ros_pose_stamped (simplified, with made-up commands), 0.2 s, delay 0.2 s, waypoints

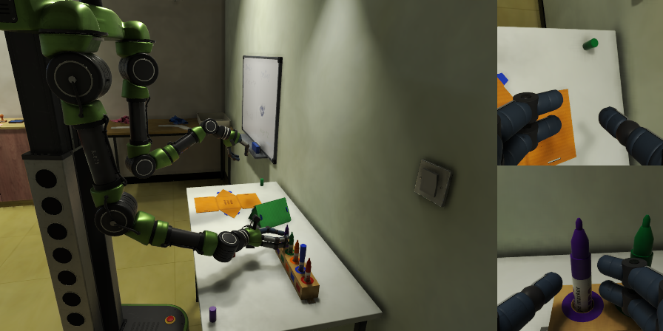R 630 -46 840, 97 20 -13, 21 -98 5, 29, tips 0 -23 145, 12 23 147, -12 23 147. L 478 471 980, 41 35 -84, 90 -2 43, 29, tips 0 24 145, 12 -22 146, -12 -22 146. Base. Camera 469 -1006 1458, 3 94 -34, 100 -2 3
right_pose: {position: {x: 0.6300, y: -0.0457, z: 0.8403}, orientation: {x: -0.747, y: -0.094, z: -0.656, w: 0.051}}
right_gripper: {position: 0.0287}
right_thumb: {thumb_x: 0.0000, thumb_y: -0.0232, thumb_z: 0.1453}
right_index: {index_x: 0.0115, index_y: 0.0225, index_z: 0.1468}
right_middle: {middle_x: -0.0115, middle_y: 0.0226, middle_z: 0.1469}
left_pose: {position: {x: 0.4779, y: 0.4710, z: 0.9799}, orientation: {x: 0.657, y: 0.700, z: 0.279, w: 0.029}}
left_gripper: {position: 0.0291}
left_thumb: {thumb_x: 0.0000, thumb_y: 0.0239, thumb_z: 0.1452}
left_index: {index_x: 0.0115, index_y: -0.0223, index_z: 0.1465}
left_middle: {middle_x: -0.0115, middle_y: -0.0223, middle_z: 0.1465}
base: {forward: 0.0000, left: 0.0000, turn_left: 0.000}

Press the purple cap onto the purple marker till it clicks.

right_pose: {position: {x: 0.5961, y: -0.0728, z: 0.8513}, orientation: {x: -0.790, y: -0.060, z: -0.608, w: 0.047}}
right_gripper: {position: 0.0297}
right_thumb: {thumb_x: 0.0000, thumb_y: -0.0235, thumb_z: 0.1450}
right_index: {index_x: 0.0115, index_y: 0.0224, index_z: 0.1469}
right_middle: {middle_x: -0.0115, middle_y: 0.0233, middle_z: 0.1466}
left_pose: {position: {x: 0.4777, y: 0.4708, z: 0.9801}, orientation: {x: 0.657, y: 0.700, z: 0.279, w: 0.029}}
left_gripper: {position: 0.0293}
left_thumb: {thumb_x: 0.0000, thumb_y: 0.0241, thumb_z: 0.1459}
left_index: {index_x: 0.0115, index_y: -0.0227, index_z: 0.1466}
left_middle: {middle_x: -0.0115, middle_y: -0.0227, middle_z: 0.1466}
base: {forward: -0.0001, left: -0.0003, turn_left: 0.000}
